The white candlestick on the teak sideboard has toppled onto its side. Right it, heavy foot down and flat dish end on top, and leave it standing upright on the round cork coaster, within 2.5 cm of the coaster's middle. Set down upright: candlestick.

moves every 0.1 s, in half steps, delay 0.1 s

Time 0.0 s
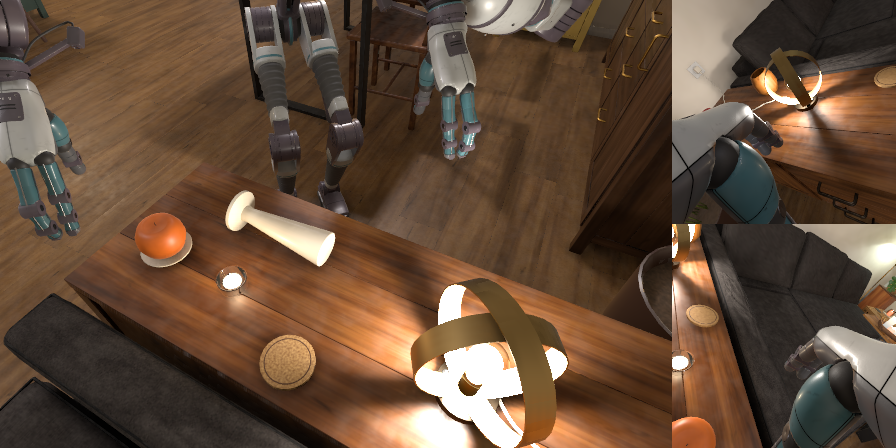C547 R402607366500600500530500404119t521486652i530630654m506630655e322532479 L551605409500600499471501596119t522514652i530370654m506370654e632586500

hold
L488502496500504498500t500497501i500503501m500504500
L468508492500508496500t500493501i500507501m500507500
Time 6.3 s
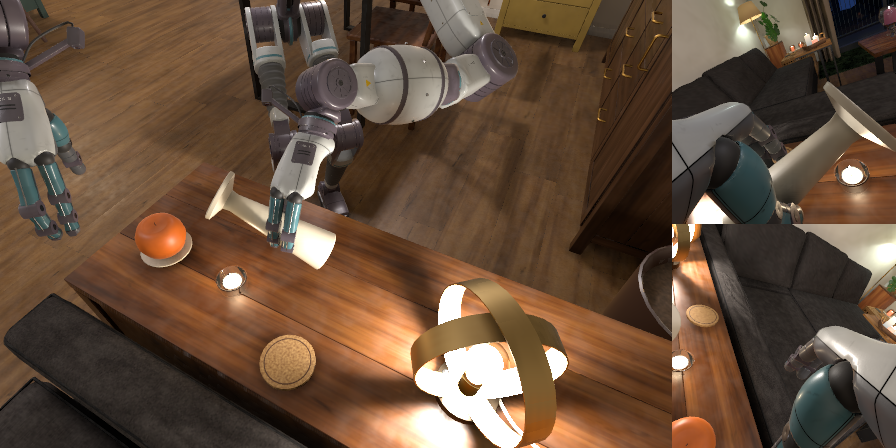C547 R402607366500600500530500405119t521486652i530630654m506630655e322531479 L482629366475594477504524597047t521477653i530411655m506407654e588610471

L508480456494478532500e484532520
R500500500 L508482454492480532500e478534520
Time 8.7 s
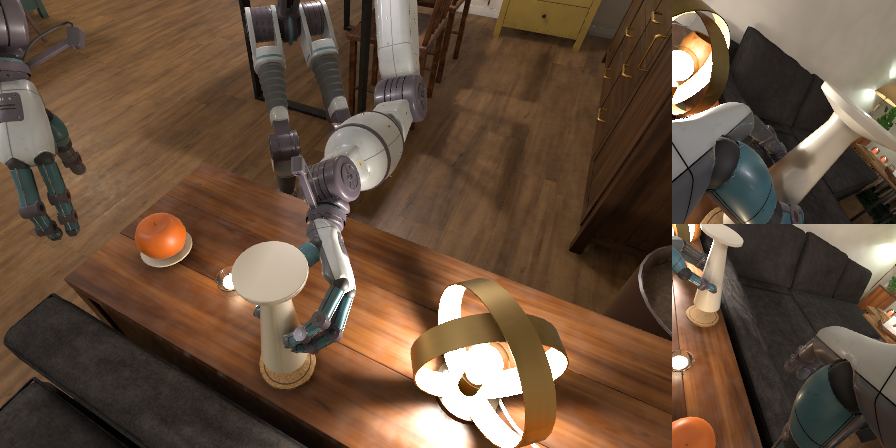C547 R402607366500600500530500405119t521486652i530630654m506630655e322532479 L486628321435533432428500569047t521477653i530411655m506407655e546634480

L500514504e514498498
L500522506502500500500e520496498
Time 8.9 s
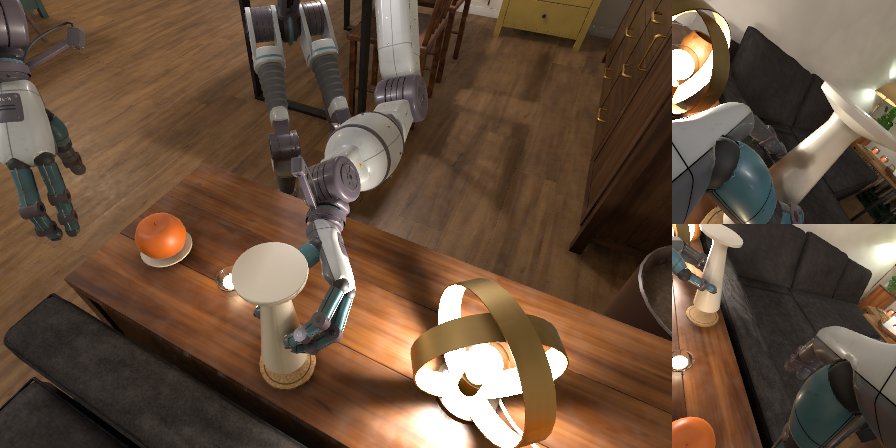C547 R402607366500600500530500405119t521486652i530630654m506630655e322532479 L486630322435533432428500569047t521477653i530412655m506407655e548634480

L500526504e514498500
L500528504502500498500e506502502
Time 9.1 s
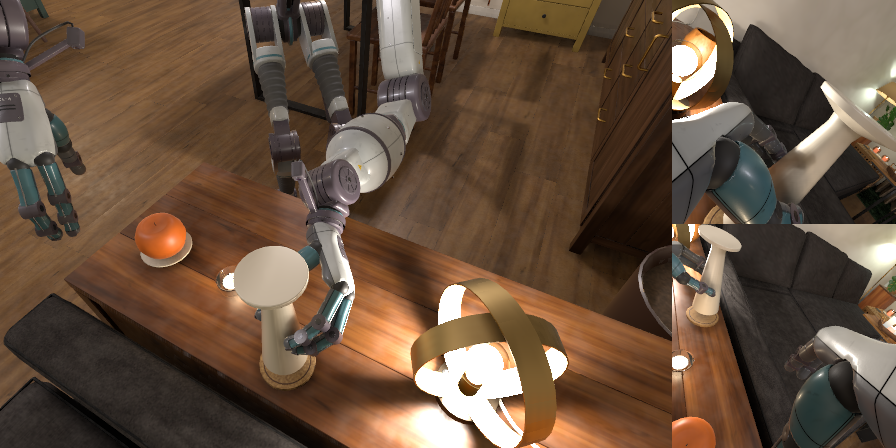C547 R402607366500600500530500405119t521486652i530630654m506630655e322532479 L485633322435534432428500569047t521477653i530411655m506407655e549633480

L502526502502500498500
L502520502
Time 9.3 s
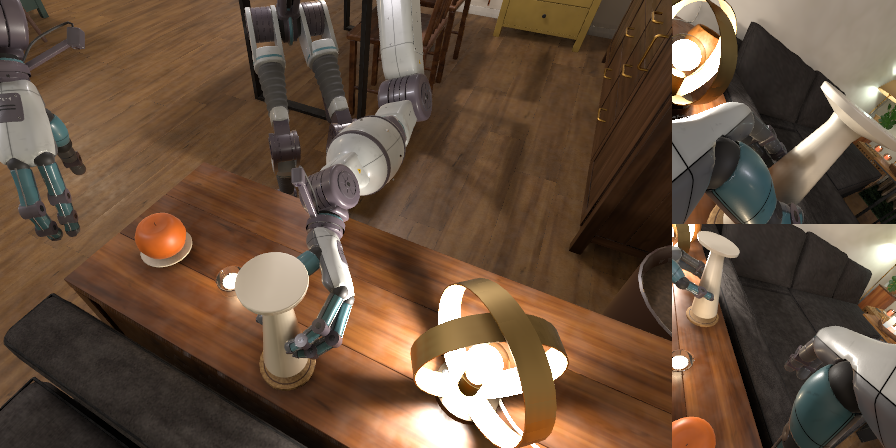C547 R402607366500600500530500405119t521486652i530630654m506630655e322532479 L486636322435535432428500569047t521477653i530411655m506407655e549634481

L500518502
L500512502
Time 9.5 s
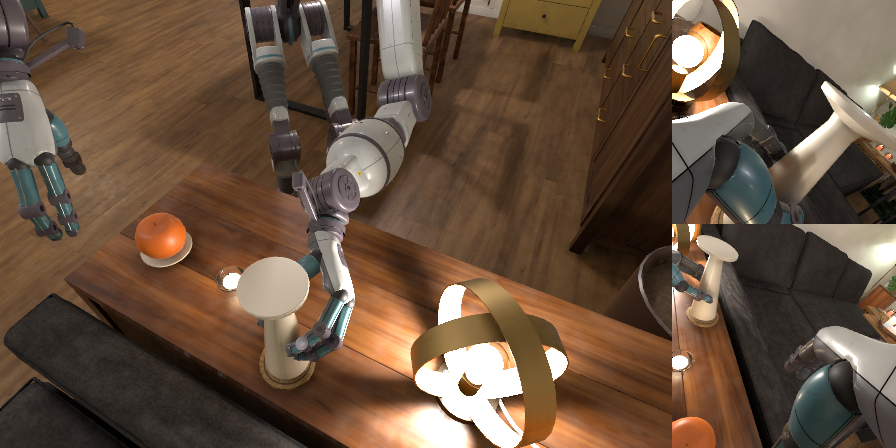C547 R402607366500600500530500405119t521486652i530630654m506630655e322532479 L486638322435535433428500569047t521477653i530411655m506407655e548634481

L500508500
hold
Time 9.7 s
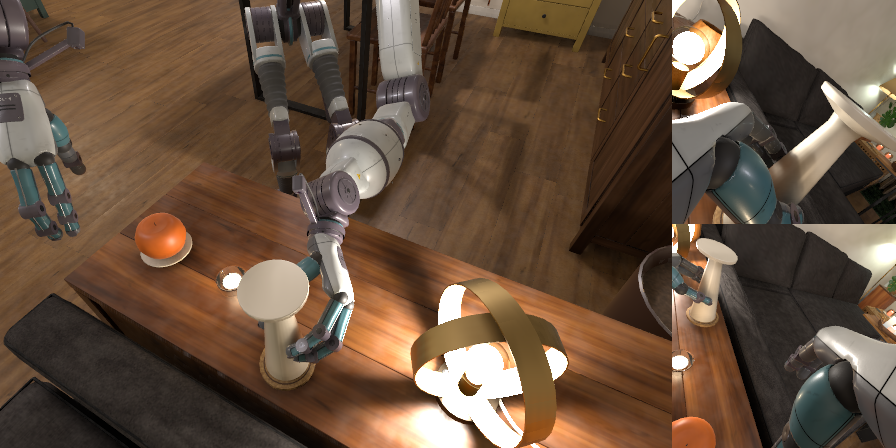C547 R402607366500600500530500405119t521486652i530630654m506630655e322532479 L486639322435535433428500569047t521477653i530411655m506407655e548635481

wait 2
Lt502484498i499511498m500506499
Lt499500500i500501500m500501500
Lt500501500i500499500m500499500
hold
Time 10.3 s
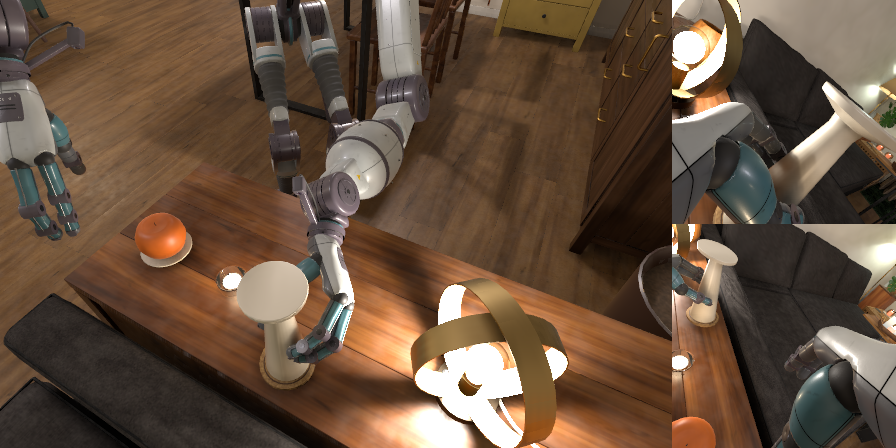C547 R402607366500600500530500405119t521486652i530630654m506630655e322532479 L486639322435535433428500569051t521480654i530410655m506406655e548635481

Li500499500m500499500
Lt501500500i500499500m500499500
Lt500504500i500495500m500495500
Lt500507499i500489499m500491499
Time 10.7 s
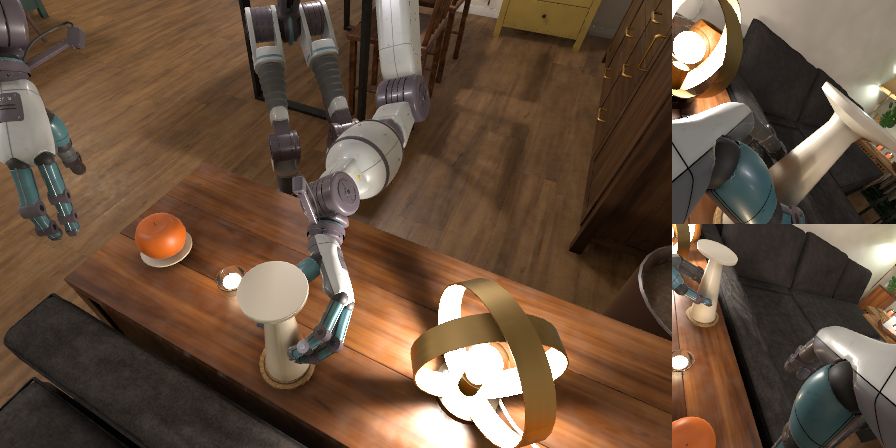C547 R402607366500600500530500405119t521486652i530630654m506630655e322532479 L486639322435535433428500569054t521481654i530408655m506404655e548635481

L506498506t500509500i500488500m500490500
L514494514t500509500i500489500m500490500
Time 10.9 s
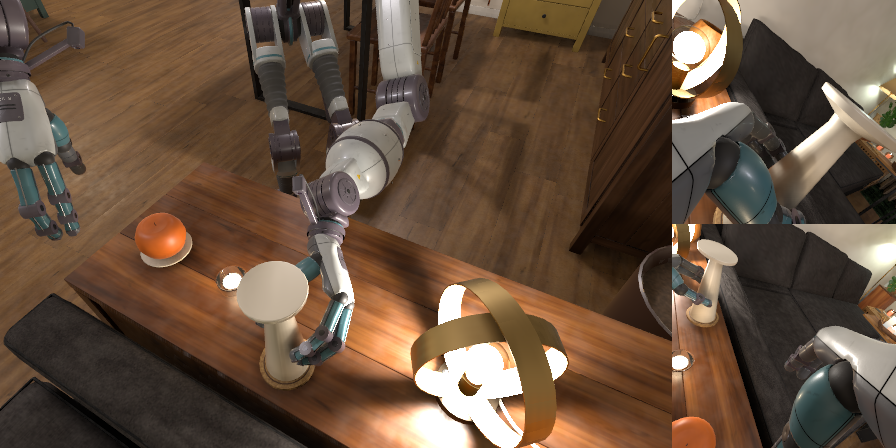C547 R402607366500600500530500405119t521486652i530630654m506630655e322532479 L486639323435535433428500569067t521486653i530399655m506397654e548635482

L524488524t500509500i500490500m500490500
L530482532t500510500i500490500m500490500e542508522
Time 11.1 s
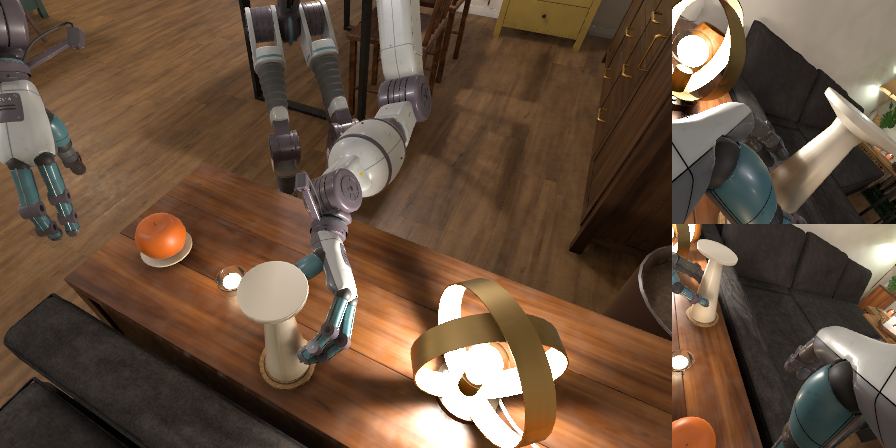C547 R402607366500600500530500405119t521486652i530630654m506630655e322532479 L488638325435535432428500569079t521491653i530393655m506391655e551636484

L538474540t500508500i500492500m500492500e556508528
L546468548m500497500e562508532
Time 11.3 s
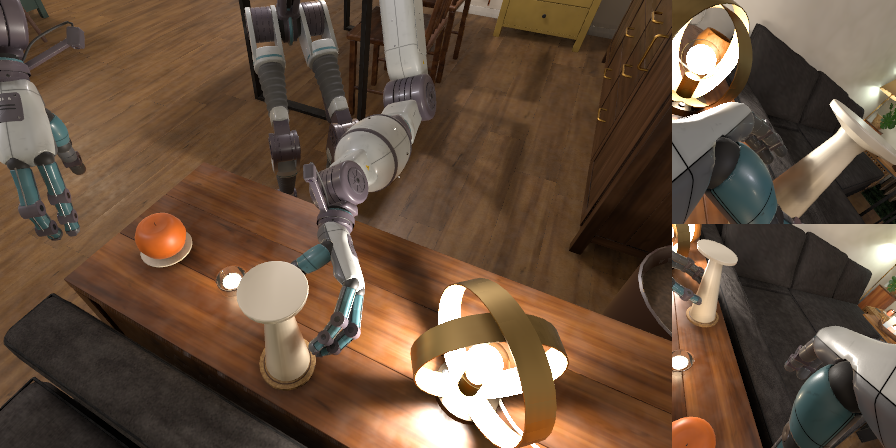C547 R402607366500600500530500405119t521486652i530630654m506630655e322532479 L492635329435535432428500569092t521498653i530387655m506384655e556637486

L552464554e566506538
L552460554e568504538
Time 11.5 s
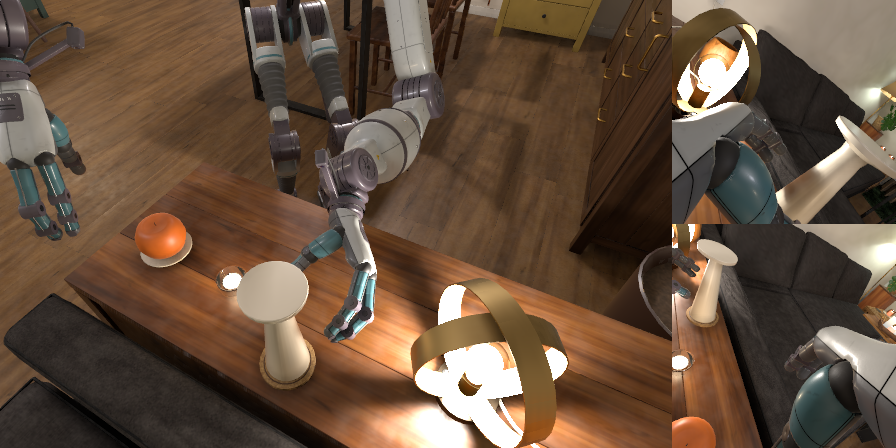C547 R402607366500600500530500405119t521486652i530630654m506630655e322532479 L497631335435535432428500569094t521499653i530385655m506384655e563638491

L548462548e562500532
L540466540
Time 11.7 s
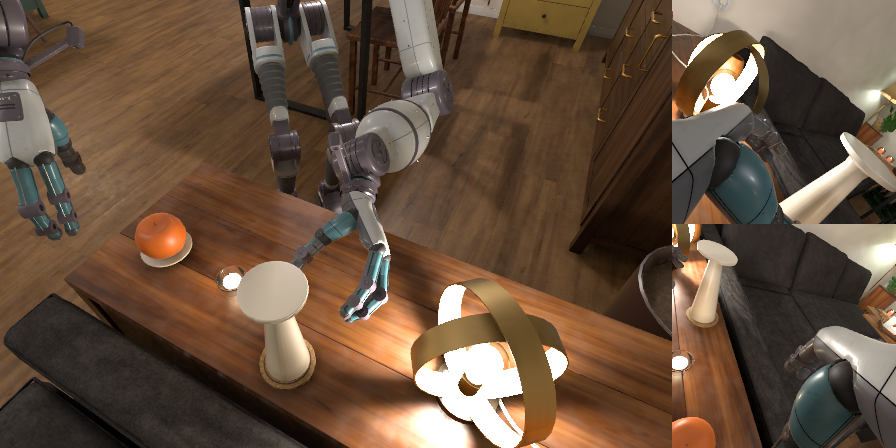C547 R402607366500600500530500405119t521486652i530630654m506630655e322532479 L503627340435535432428500569094t521500653i530385655m506384655e569638494

L530472530
L520482522
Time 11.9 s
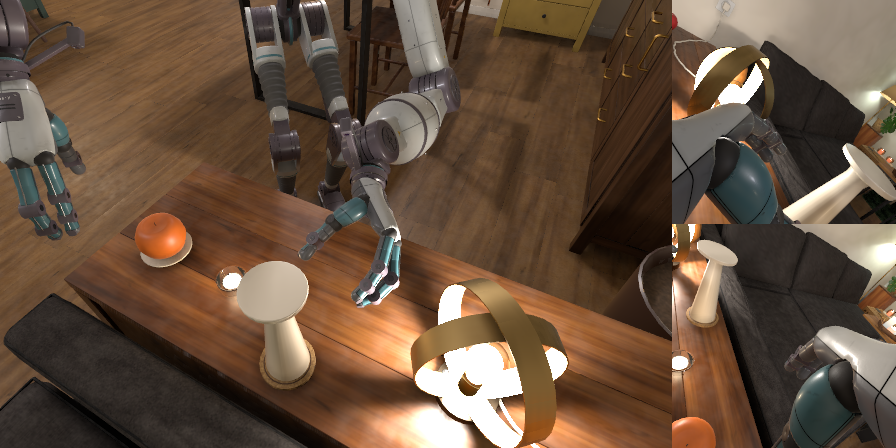C547 R402606366500600500530500405119t521486652i530630654m506630655e322532479 L505625343435535432428500569094t521500653i530385655m506384655e571638495

L510490510
hold
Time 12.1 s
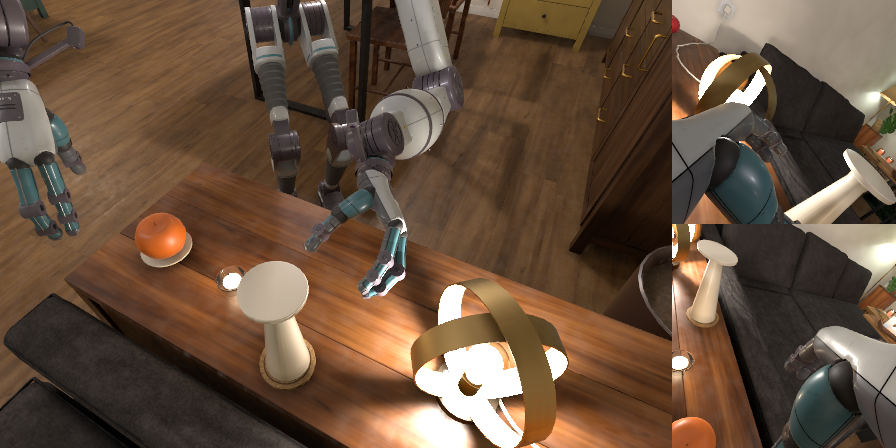C547 R402606366500600500530500405119t521486652i530630654m506630655e322532479 L507623345435535432428500569094t521500653i530385655m506384655e574638497

L500500500
hold
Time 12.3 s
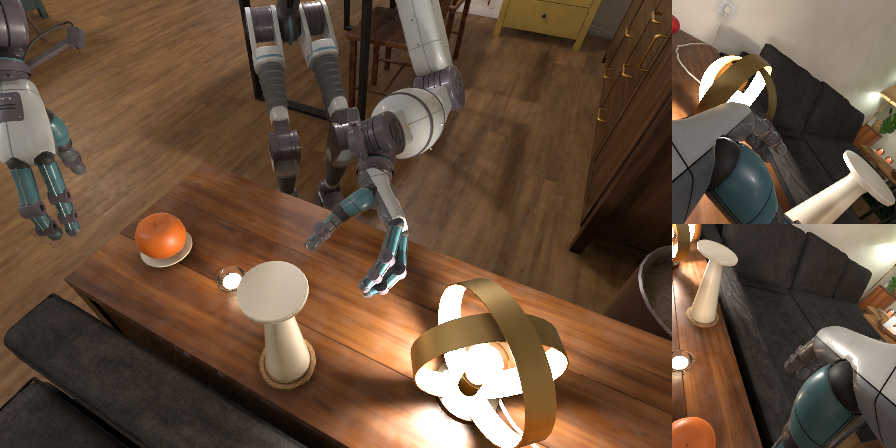C547 R402607366500600500530500405119t521486652i530630654m506630655e322532479 L507623345435535432428500569094t521500653i530385655m506384655e575638497

hold
hold
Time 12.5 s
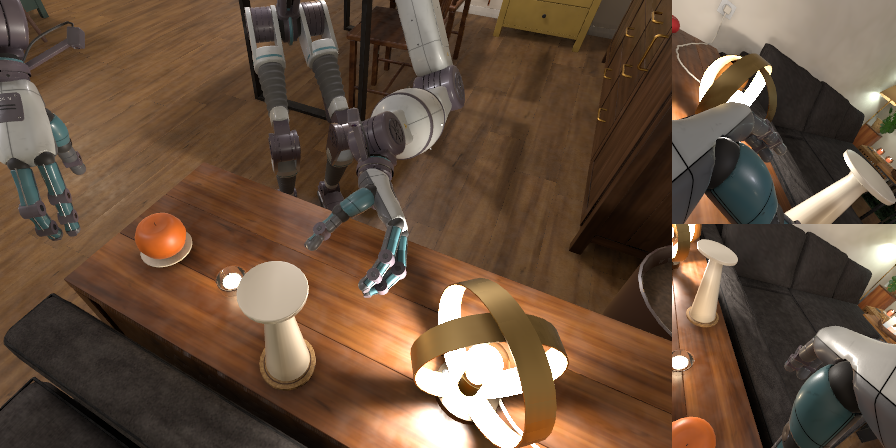C547 R402607366500600500530500405119t521486652i530630654m506630655e322532479 L507623345435535432428500569094t521500653i530385655m506384655e575638498

hold
hold
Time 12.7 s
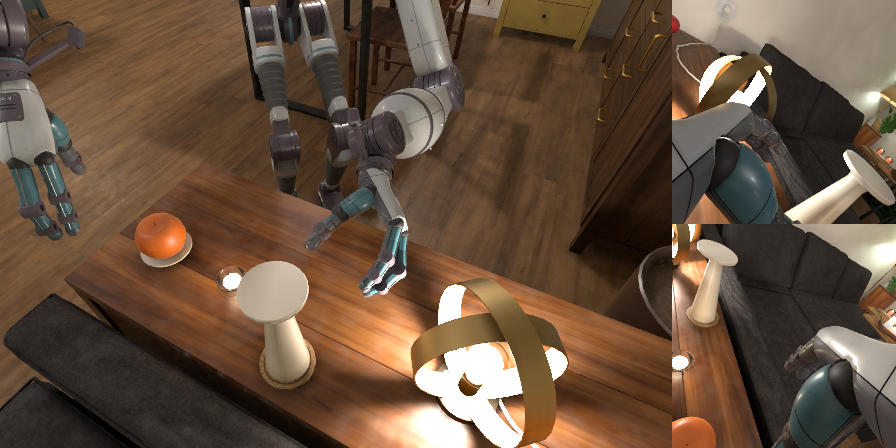C547 R402607366500600500530500405119t521486652i530630654m506630655e322532479 L507623345435535432428500569094t521500653i530385655m506384655e575638498

hold
hold
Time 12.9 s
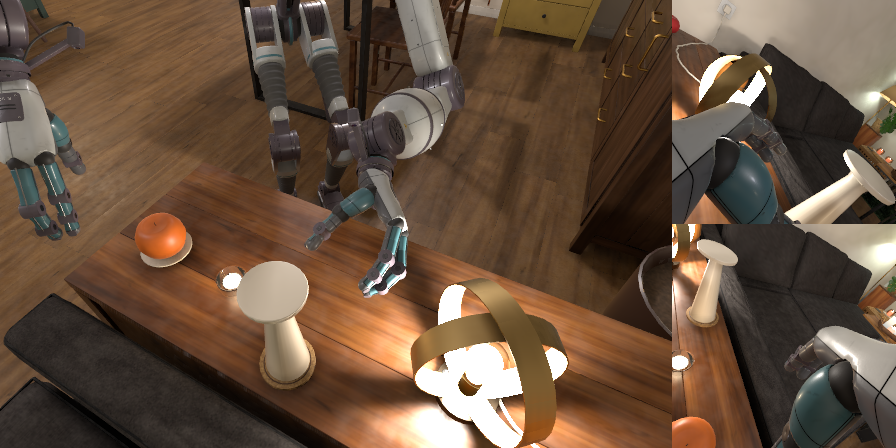C547 R402607366500600500530500405119t521486652i530630654m506630655e322532479 L507623345435535432428500569094t521500653i530385655m506384655e575638498

hold
hold
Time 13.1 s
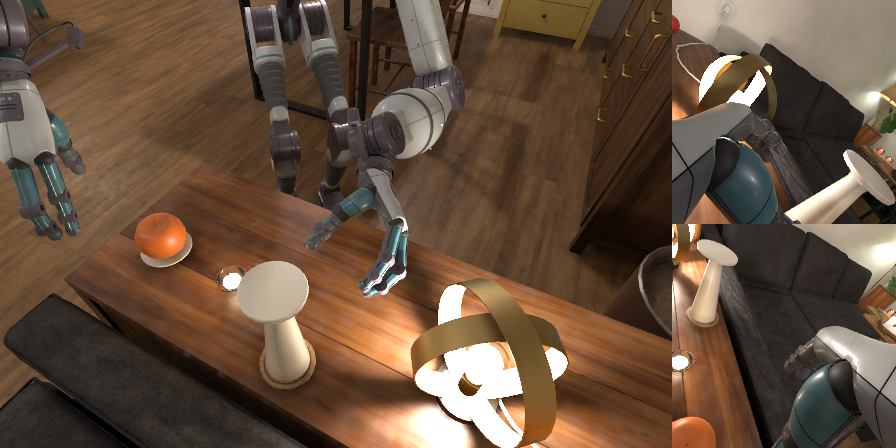C547 R402606366500600500530500405119t521486652i530630654m506630655e322532479 L507623345435535432428500569094t521500653i530385655m506384655e575638498

done
